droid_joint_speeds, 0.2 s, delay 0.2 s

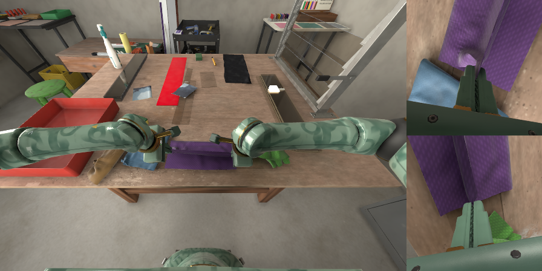R joints 88 36 -94 125 84 -105 34, 461 -115 59, 38 0 -93, 93 0 38, 2. L joints 82 47 -88 126 76 -87 20, 476 132 61, 38 -20 -90, -92 -7 -38, 2. Torso joints 247. Base. Head 0 50. Camera 182 0 497, 64 0 -77, 0 -100 0

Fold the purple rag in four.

[-0.03, 0.00, -0.04, 0.05, -0.08, -0.03, 0.07, 1.00, -0.03, 0.00, -0.02, 0.03, -0.08, -0.03, 0.07, 1.00, 0.000, 0.000, 0.000, 0.00, 0.00, 0.00]
